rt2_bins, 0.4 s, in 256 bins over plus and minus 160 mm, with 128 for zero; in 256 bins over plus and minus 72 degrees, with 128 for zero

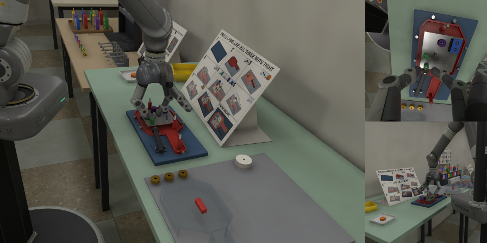R 447 129 940, 0 0 -100, 81 59 0, 22, tips 0 -24 176, 30 123 159, 0 22 178, -30 116 164. Base. Camera 607 -769 1450, -6 86 -51, 99 12 9

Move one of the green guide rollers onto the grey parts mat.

0 128 128 113 128 128 128 218 128 128 128 128 128 128 128 128 128 128 130 127 128 128 128
